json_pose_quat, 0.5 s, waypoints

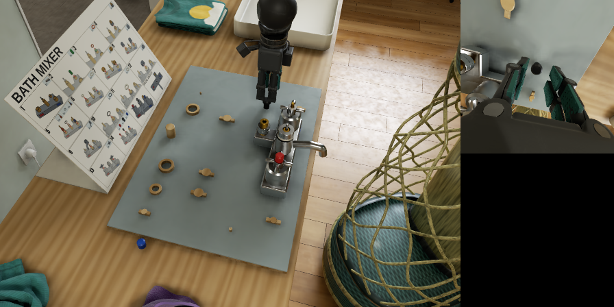R 516 -277 80, 0 0 -100, -52 -85 0, 40. Camera 845 462 797, -18 -60 -78, -96 29 0
{"arm": {"position": [0.516, -0.277, 0.080], "rotation": [0.001, 0.963, -0.271, 0.000], "gripper": 0.040}}

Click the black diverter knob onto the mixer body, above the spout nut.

{"arm": {"position": [0.517, -0.276, 0.044], "rotation": [0.002, 0.963, -0.271, 0.000]}}
